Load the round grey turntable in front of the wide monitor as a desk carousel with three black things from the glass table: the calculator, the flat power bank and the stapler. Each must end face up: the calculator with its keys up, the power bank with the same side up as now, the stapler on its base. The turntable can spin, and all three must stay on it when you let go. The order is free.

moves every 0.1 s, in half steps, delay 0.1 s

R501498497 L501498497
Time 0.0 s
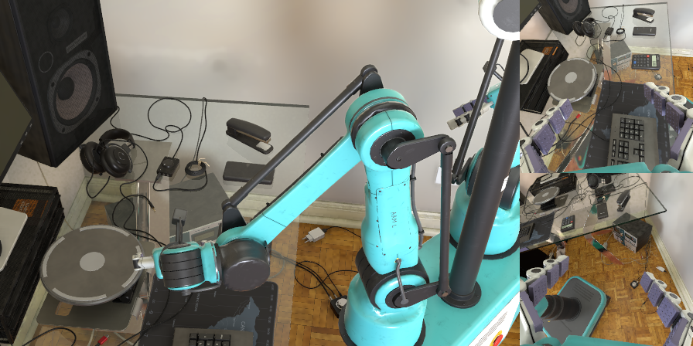C544 R621805621420560504534539585116e642692567 L456787495482568571597500525116e546684466

R501502497 L501502497
R501512497e500514500 L501512497e500514500
R502526499e500530500 L501526497e500530500
R502542499e500546500 L502542499e500546500
R501554497e502556506 L502554499e496554499
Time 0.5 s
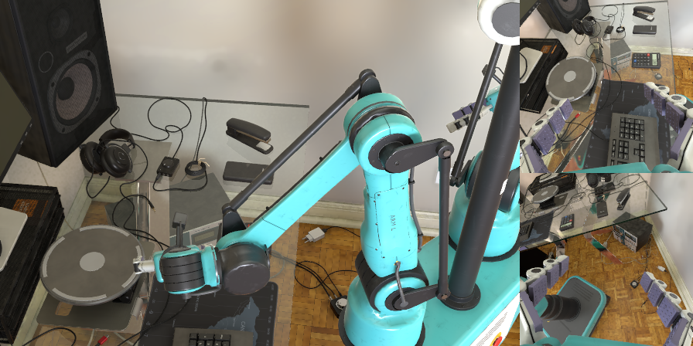C544 R621809621420561504534539585116e643696567 L456792495482568571597500525116e546688466

R499562498e506560511 L502562499e489556497
R499558498e505558509 L499560498e491554497
R500552500e502554506 L499554498e493552498
R501548497e501552502 L499550498e497552499
R501548497e500552500 L501548497e502552499
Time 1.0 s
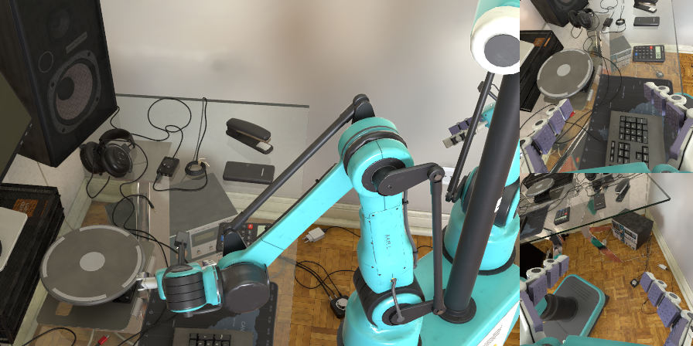C544 R621822621420560504534540585116e643708568 L456805495482568571597500525116e545699466

R501548497e499552498 L501546497e503552501
R502548499e500552500 L501548497e502552499
R502548499e500552500 L501548497e500552500
R501548497e500552500 L501548497e500552500
R501548497e499552498 L501548497e502552499
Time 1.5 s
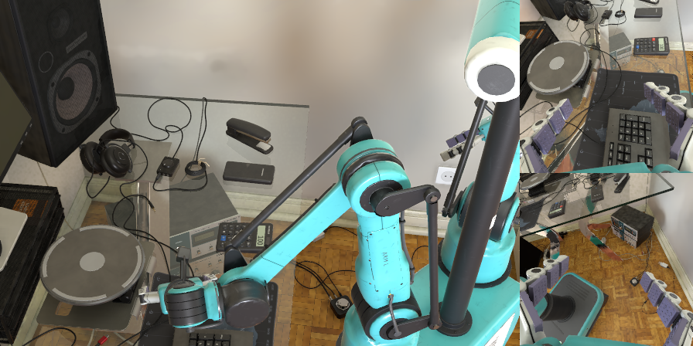C544 R621833621420560504534540585116e643719568 L456816495482568571597500525116e545711466

R501542497e496548493 L501542497e507552502
R502530499e494538489 L500530500e509544503
hold
R499502498
hold
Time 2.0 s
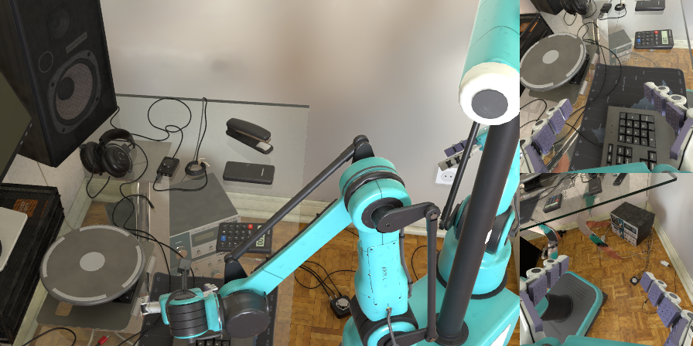C544 R621839621420561503534540585116e642726566 L456822495482568571597500525116e547718467

L501500497
hold
hold
L495498504501500502500
L484496514502498506500
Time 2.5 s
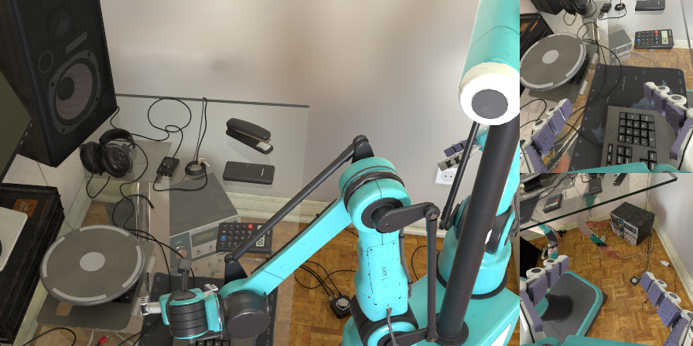C544 R621839620420561504534539585116e642726567 L456822495482568571597500525116e546718466

L461494536506498513500
L441492556509496520500
L422492577513494525500
L414490590516492528500
L413490599518492530500
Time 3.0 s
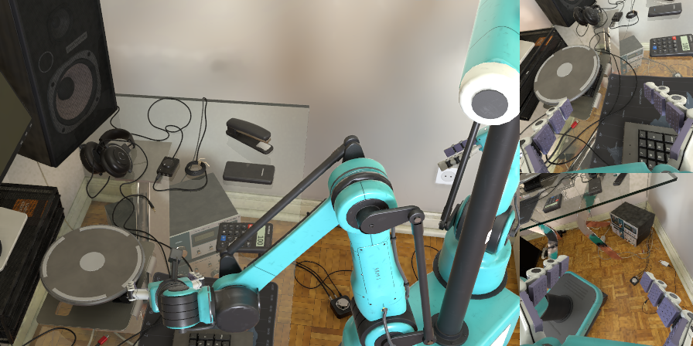C544 R621839620420561504534539585116e642726567 L443821508471560574595511528116e539720467

L415490604521490531496
L418490609522488528500
L424490612522486528494
L429492614523486526500
L436494616525484525497
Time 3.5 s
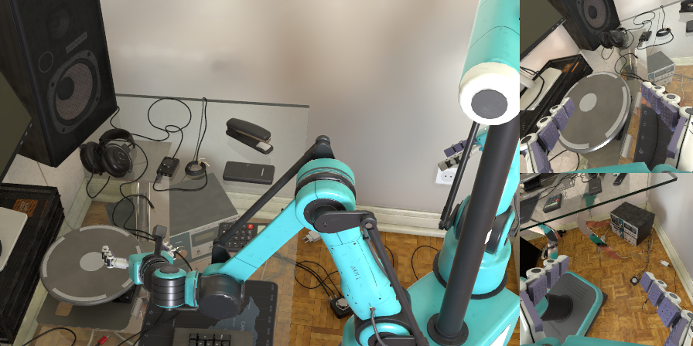C544 R621839620421561504534539585116e642726566 L426820532454541579589526539110e524725473

L441496621528484522500
L449498625530482520497
L456498627530480515500
L463502628532478513496
L473504629532474508500
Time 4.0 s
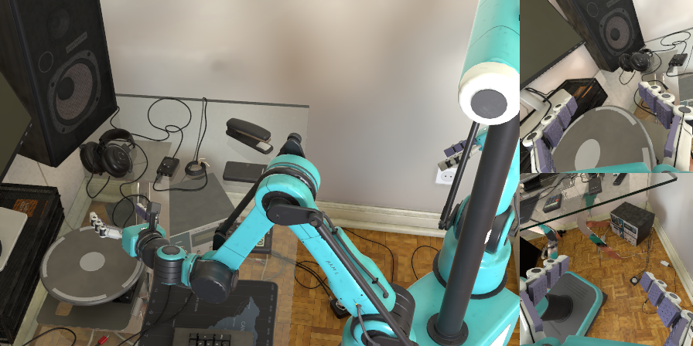C544 R621839620421561504534539585116e642726566 L414820559439517578579527556099e510735488

L482508630533474504496
L495512630532472500500
L507514628530470496496
L523520627528468491500
L537524623525468485500
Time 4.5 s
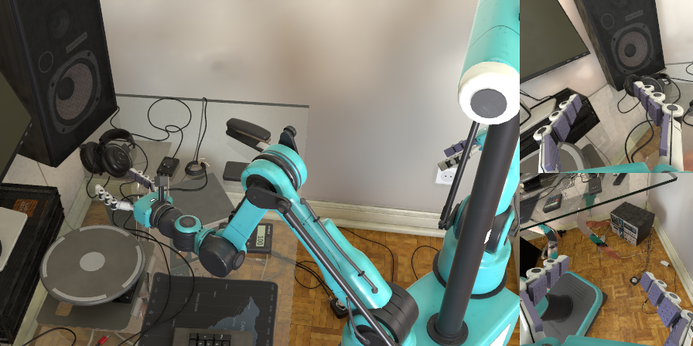C544 R621840621421561504534539585116e642726566 L413823587424501565564511576091e508747510

L554528617521470480500
L566530609515470476500
L580532600512472473500
L589534590508474472500
L600534578503476472500
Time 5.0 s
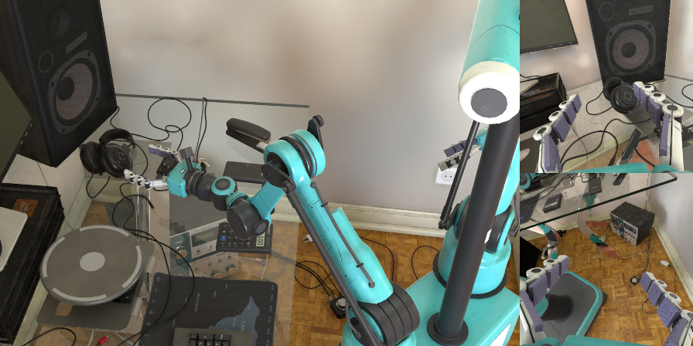C544 R621840621421561504534539585116e642726566 L427830611412508547547492588091e520753527

L608534570499476471500
L613534561494478470500
L617534554492480471500
L620534544491484473500
L625532539489484474500
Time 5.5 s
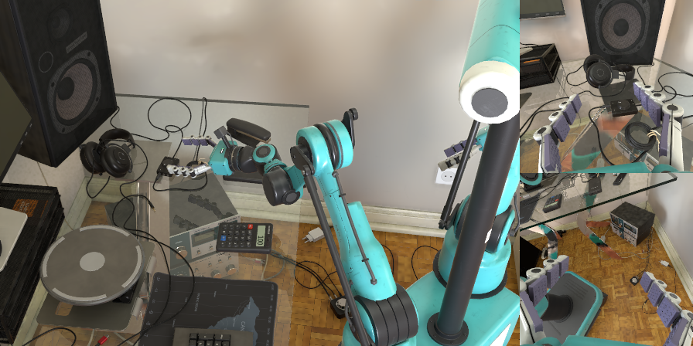C544 R621840621420561504534540585116e642726566 L454839625410530531528487595091e535753536

L626532530487486475500
L628532525485486475500
L630532516484488476500
L628530512482490479500
L618530505483490480500
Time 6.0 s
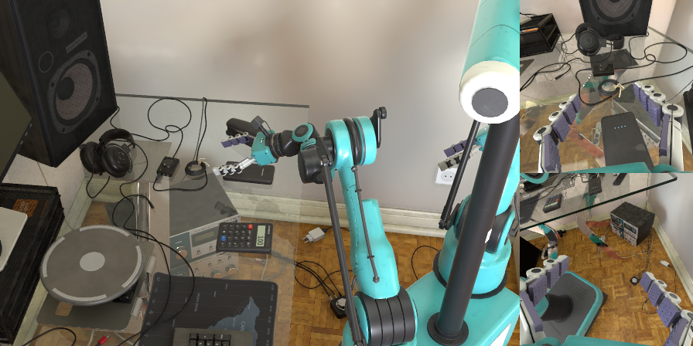C544 R621840621420561503534540585116e642726566 L482846630414548518517495598091e548754540

L602528502486492484500
L569522498490494489500
L539514497494498494500
L516508499
L506502498499500498500
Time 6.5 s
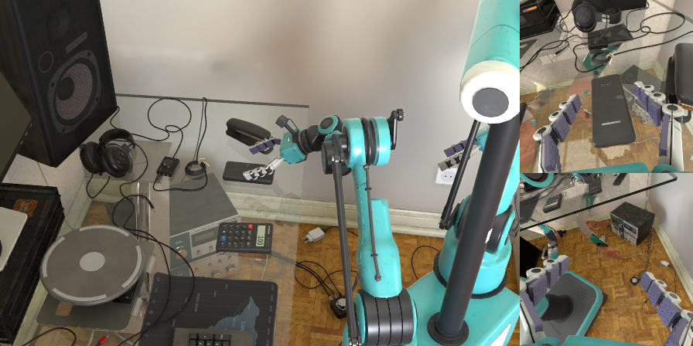C544 R621840621420561503534540585116e642726566 L494851630417554512514500599091e554755542

hold
hold
hold
hold
hold
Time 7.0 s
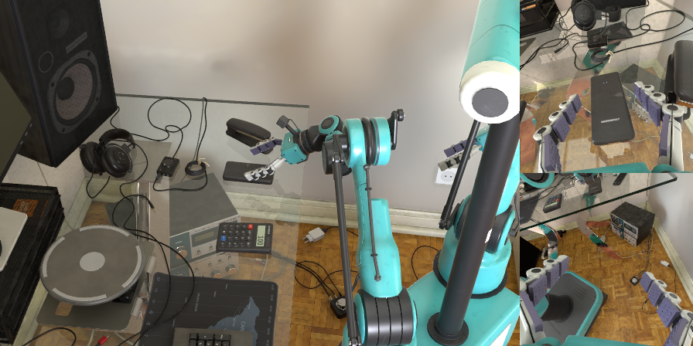C544 R621840621420560504534540585116e642726566 L494851630417554512514500599091e554756542

L499494496
L498492494
hold
hold
hold
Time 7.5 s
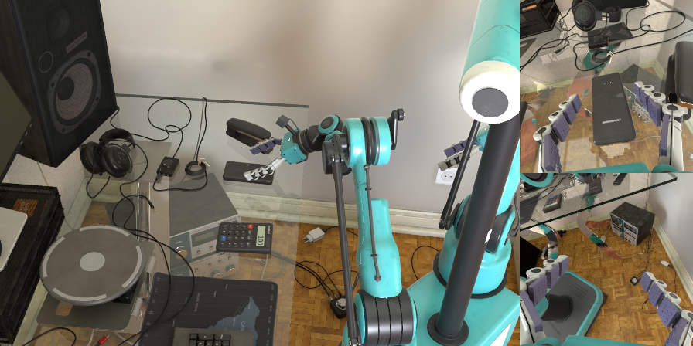C544 R621840621420560503534540585116e642726566 L494850630417554512514500599091e554755542

hold
L499500498
L499502498
L499506496500498500500
L501506496
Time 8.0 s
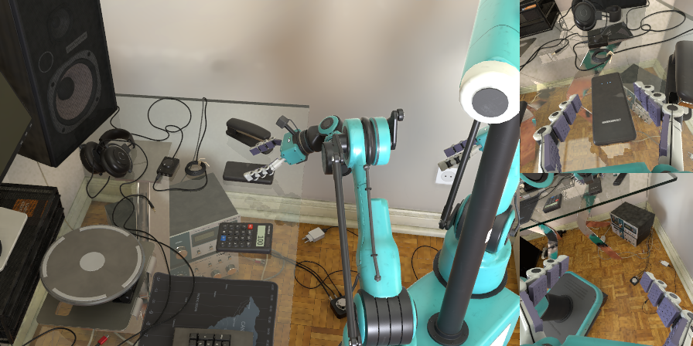C544 R621840621420560503534540585116e642726566 L494851630417554512514500599091e554756542

L499506496
L499506498
L497508499
L497508499
L497508499
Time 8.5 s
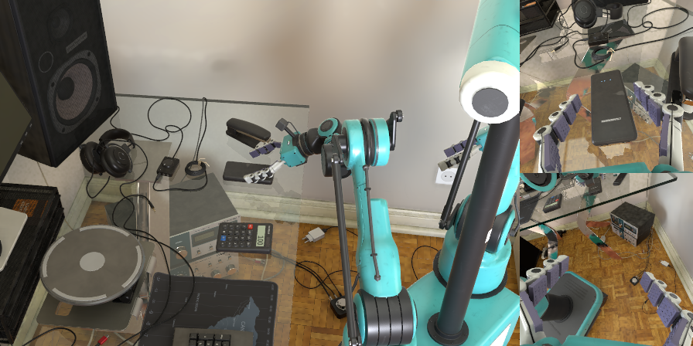C544 R621840621420560504534540585116e642726566 L494853630417554511513500599091e554757543

L497508499
L497508497
L497508497
L499508496
L499508498
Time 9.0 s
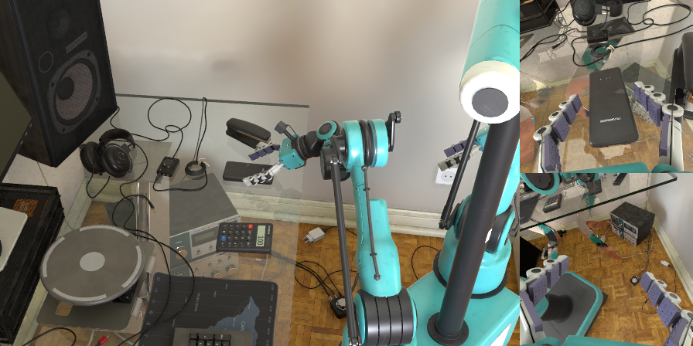C544 R621840621420560504534540585116e642726566 L493856630417554511513500599091e553759544

L499506498
L499506498
L499506498
L499506498
L499504498
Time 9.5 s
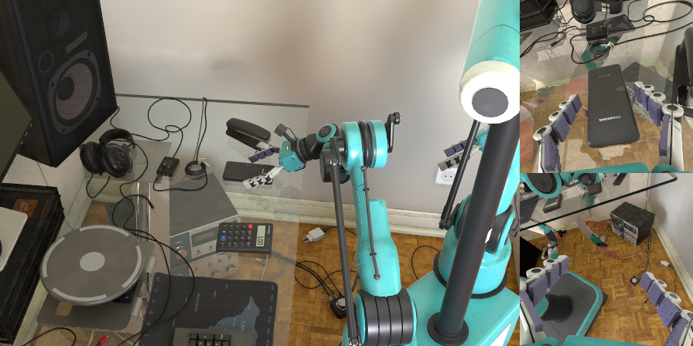C544 R621840621420560503534540585116e642726566 L493858630417554511513500599091e553760545

L499504498
L501504497
L499496498
hold
hold
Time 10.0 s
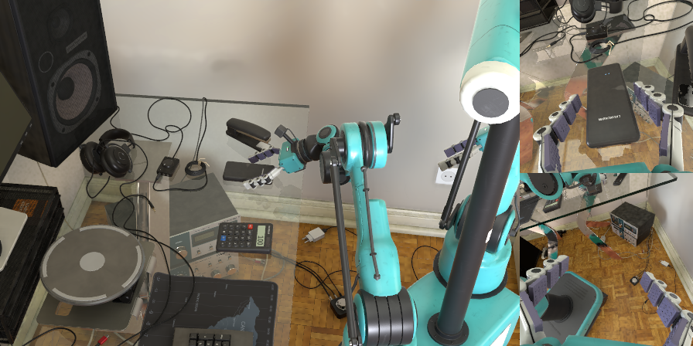C544 R621840621420560504534540585116e642726566 L493859630417554511513500599091e553761545

hold
hold
hold
L501494497
L499492498
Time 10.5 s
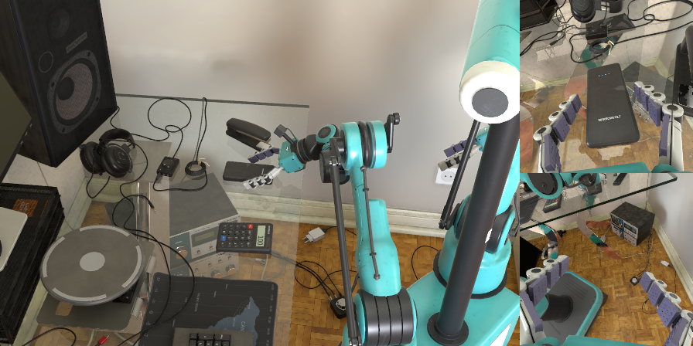C544 R621840621420560503534540585116e642726566 L493858630417554511513500599091e553760545

L499490498
L497490499
hold
L499494498
hold
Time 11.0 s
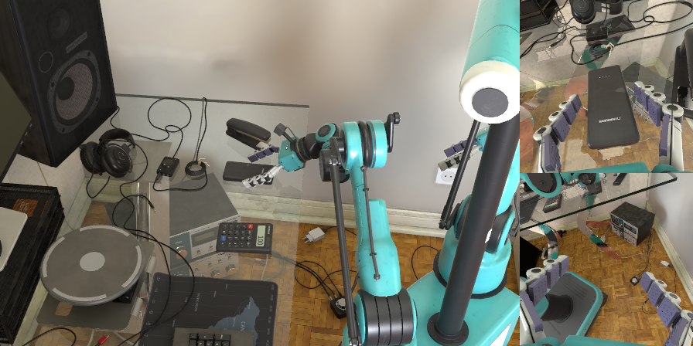C544 R621840621420560503534540585116e642726566 L493857630417554511513500599091e553760545

L501496497500500500460
L499496498500500500460
L499496498500500500460
hold
L499496498500500500460
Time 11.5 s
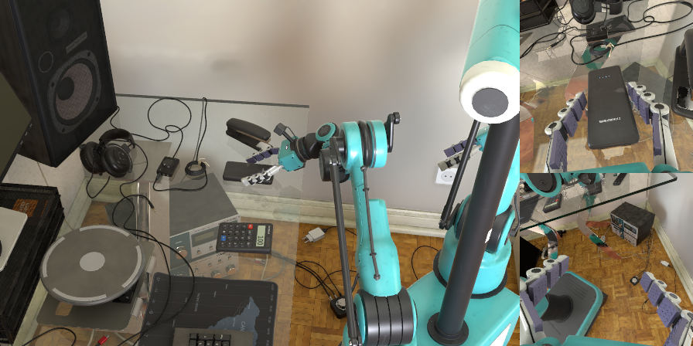C544 R621840621420560503534540585116e642726566 L493857630417554511513500599067e553760545

L499496496500500500490
L499496496500500500490
L501496496500500500490
L501496497
hold
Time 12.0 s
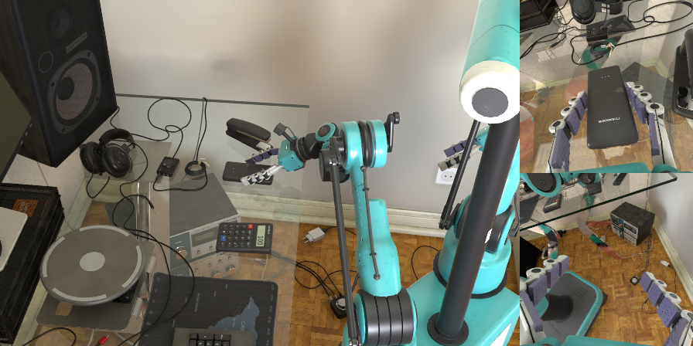C544 R621840621420560503534540585116e642726566 L492857630417554511513500599067e553760545

hold
hold
hold
hold
L499490498
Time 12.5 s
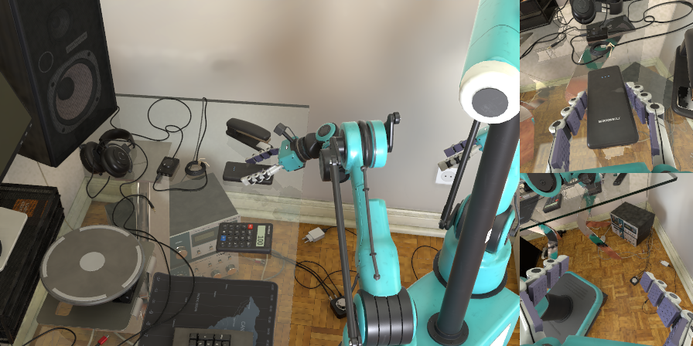C544 R621840621420560503534540585116e642726566 L493857630417554511513500599067e553760545

L497480497
L487462494
L473446488
L447438475
L423440465
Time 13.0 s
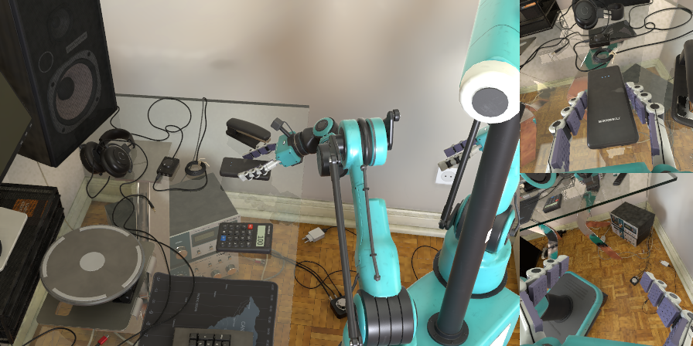C544 R621840621420560503534540585116e642726566 L488850628417555511513500599067e551754541

L404446454
L396452446502498499500
L392454441
L392456435
L394458430
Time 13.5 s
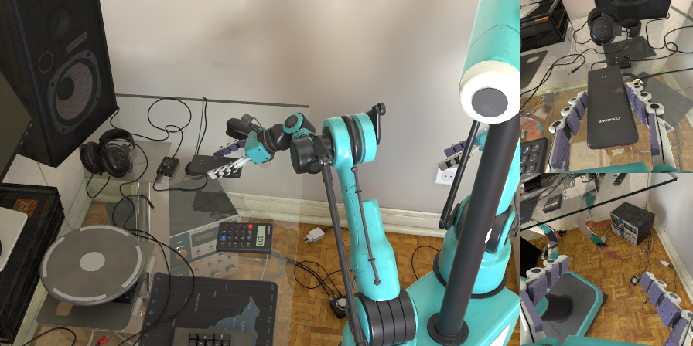C544 R621840621420560503534540585116e642726566 L464839616417555511512500599067e542745532

L397460425
L400462422
L401464417501498502500
L404468414
L407470411
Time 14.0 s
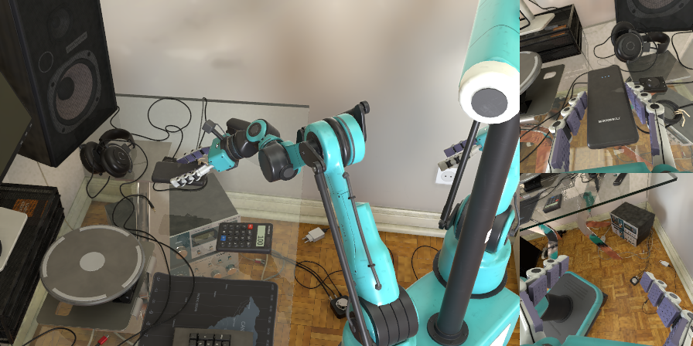C544 R621840621420560503534540585116e642726566 L444833601417555510512499599067e534739521

L411472405
L414472400
L419476396
L423478395499498503500
L428482391
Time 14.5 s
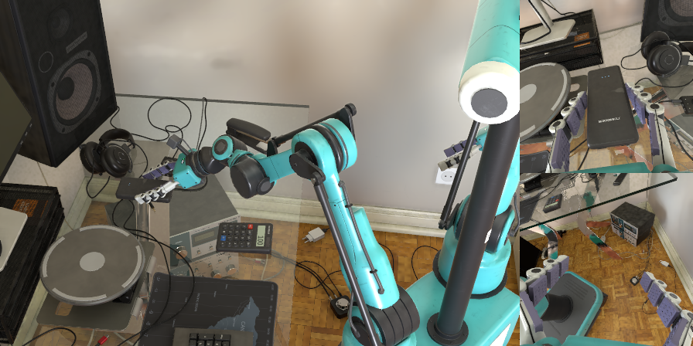C544 R621840621420560503534540585116e642726566 L424828578417555510512500599067e529733509

L431484388
L435488382500498500500
L441492380
L448496382
L456502386500496500500
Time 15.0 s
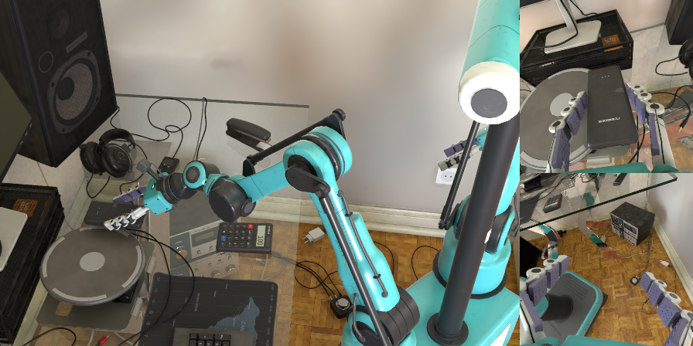C544 R621840621420560503534540585116e642726567 L412827556417555510511500599067e525730499

L466514406
L477524430
L487526460
L496520480
L502510493500500500500
